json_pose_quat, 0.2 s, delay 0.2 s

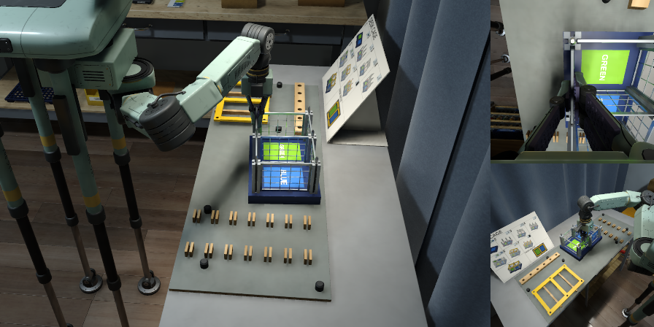R 570 24 976, 0 1 -100, 100 6 1, 3. Base. Camera 636 -1171 1767, -6 78 -62, 100 8 0
{"arm": {"position": [0.570, 0.024, 0.976], "rotation": [0.002, -0.684, -0.729, -0.006], "gripper": 0.003}, "base": [0.000, 0.000, 0.000]}

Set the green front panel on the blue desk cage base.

{"arm": {"position": [0.570, 0.025, 0.953], "rotation": [-0.005, -0.685, -0.729, -0.005], "gripper": 0.020}}
